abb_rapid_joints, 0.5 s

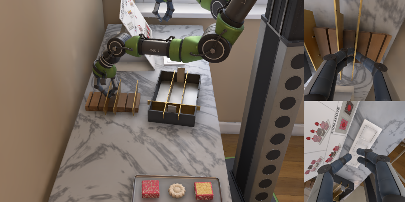R joints 64 -12 120 42 -103 103, 278 -457 1021, 0 0 -100, -91 -42 0, 12, tips 0 -15 145, 12 14 146, -12 14 146. L joints -27 16 70 -8 -48 -158, 563 -27 906, -5 -8 -100, 98 -18 -4, 0, tips 0 9 146, 12 -7 147, -12 -7 147. Torso joints 806. Base. Camera 535 1150 1725, -10 -80 -59, -99 13 0
T_ROB_R: MoveAbsJ [63.7,-11.9,120.1,41.5,-102.9,103.2], vmax, fine, tool0;
T_ROB_R: g_MoveTo 11.8;
T_ROB_R: Set_thumb [0.0,-15.1,145.0];
T_ROB_R: Set_index [11.5,13.7,146.3];
T_ROB_R: Set_middle [-11.5,13.8,146.4];
T_ROB_L: MoveAbsJ [-27.1,15.6,69.7,-8.4,-47.8,-158.1], vmax, fine, tool0;
T_ROB_L: g_MoveTo 0.0;
T_ROB_L: Set_thumb [0.0,9.3,145.7];
T_ROB_L: Set_index [11.5,-6.7,147.2];
T_ROB_L: Set_middle [-11.5,-6.8,146.9];
Set_torso [806.3];
Set_base [0.0,0.0,0.0];

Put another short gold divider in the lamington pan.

T_ROB_R: g_MoveTo 11.6;
T_ROB_R: Set_thumb [0.0,-15.2,144.9];
T_ROB_R: Set_index [11.5,13.1,146.3];
T_ROB_R: Set_middle [-11.5,13.2,146.3];
T_ROB_L: MoveAbsJ [-27.6,13.8,79.2,-9.3,-55.8,-156.8], vmax, fine, tool0;
T_ROB_L: Set_thumb [0.0,-20.3,126.2];
T_ROB_L: Set_index [11.5,17.6,132.8];
T_ROB_L: Set_middle [-11.5,16.6,132.8];
Set_base [0.1,0.1,0.0];
